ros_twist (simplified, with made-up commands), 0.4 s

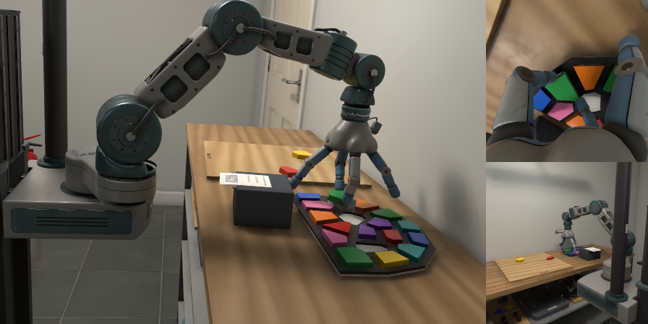R 588 -87 42, 0 0 -100, -14 -99 0, 56, tips 0 -38 157, 113 0 147, 0 37 157, -113 0 147. Base. Camera 187 -1038 359, 17 95 -26, 98 -15 9

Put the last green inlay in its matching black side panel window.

twist: {linear: {x: 0.000, y: -0.001, z: -0.025}, angular: {x: 0.00, y: 0.00, z: 0.00}}
gripper: {position: 0.042}
thumb: {thumb_x: 0.000, thumb_y: 0.000, thumb_z: 0.000}
index: {index_x: 0.000, index_y: 0.000, index_z: 0.000}
middle: {middle_x: 0.000, middle_y: 0.000, middle_z: 0.000}
ring: {ring_x: 0.000, ring_y: 0.000, ring_z: 0.000}
cmd_vel: {linear: {x: 0.000, y: 0.000}, angular: {z: 0.000}}
